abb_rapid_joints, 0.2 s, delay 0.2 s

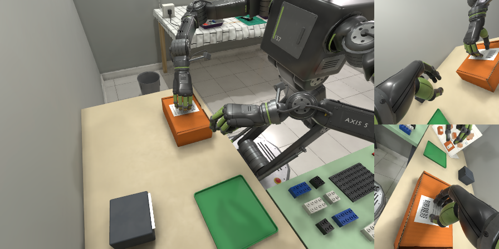R joints 75 34 -89 94 89 -51 -21, 476 -38 877, -1 -4 -100, 23 97 -4, 30, tips 15 24 125, 21 70 125, 5 68 125, -13 70 122, -28 73 109. L joints 42 77 -55 132 36 -33 44, 453 211 972, 37 -20 -91, -79 44 -42, 19, tips 15 -30 125, 24 -64 126, 6 -64 126, -10 -40 66, -22 -39 60. Torso joints 424. Base. Camera 683 554 1415, -23 -65 -73, -94 33 1
T_ROB_R: MoveAbsJ [75.4,33.9,-88.8,93.9,88.9,-50.9,-20.6], vmax, fine, tool0;
T_ROB_R: g_MoveTo 30.3;
T_ROB_R: Set_thumb [14.7,23.7,124.6];
T_ROB_R: Set_index [21.1,69.9,125.3];
T_ROB_R: Set_middle [4.5,68.1,125.0];
T_ROB_R: Set_ring [-12.6,70.1,122.0];
T_ROB_R: Set_little [-27.6,72.5,108.9];
T_ROB_L: MoveAbsJ [42.1,77.3,-55.1,131.5,36.3,-33.2,44.3], vmax, fine, tool0;
T_ROB_L: g_MoveTo 19.3;
T_ROB_L: Set_thumb [15.0,-29.6,124.6];
T_ROB_L: Set_index [23.9,-64.0,125.6];
T_ROB_L: Set_middle [6.4,-64.0,125.5];
T_ROB_L: Set_ring [-10.0,-40.4,66.0];
T_ROB_L: Set_little [-21.7,-39.4,59.5];
Set_torso [423.6];
Set_base [0.0,0.0,0.0];

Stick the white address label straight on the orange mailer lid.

T_ROB_R: MoveAbsJ [75.1,36.0,-91.9,100.2,84.4,-48.2,-14.9], vmax, fine, tool0;
T_ROB_R: g_MoveTo 30.9;
T_ROB_R: Set_thumb [14.7,23.7,124.5];
T_ROB_R: Set_index [21.1,69.8,125.3];
T_ROB_R: Set_middle [4.5,70.0,125.7];
T_ROB_L: MoveAbsJ [42.1,77.2,-55.1,131.5,36.3,-33.2,44.4], vmax, fine, tool0;
T_ROB_L: g_MoveTo 19.5;
T_ROB_L: Set_thumb [15.5,-30.1,124.6];
T_ROB_L: Set_middle [6.4,-64.1,125.6];
T_ROB_L: Set_ring [-10.0,-40.4,65.2];
T_ROB_L: Set_little [-21.2,-39.4,58.9];
Set_base [0.1,0.1,0.0];
